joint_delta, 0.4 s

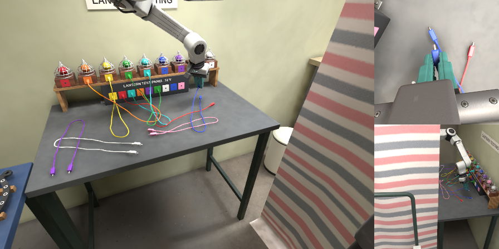R joints -19 88 122 92 -68 -40 -43, 798 -234 921, 28 -27 -92, -70 -71 0, 11. Torso joints 554. Base. Camera -33 187 1309, 76 -33 -56, -39 -92 1

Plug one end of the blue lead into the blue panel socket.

R473481471468593408220489 T499 B500500500
